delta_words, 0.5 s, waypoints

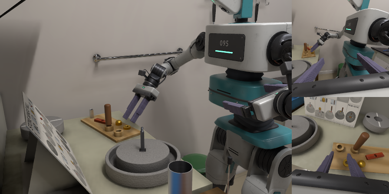R -84 400 1083, -53 74 -40, -60 1 80, 51. L 298 212 734, -14 17 97, 93 -30 19, 128. Base. Camera 476, -1 27 96, 100 3 0

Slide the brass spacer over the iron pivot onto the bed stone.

R left 8 down 12 away 37 tipaway 1 cw 7 tipright 1 L right 0 B500500500
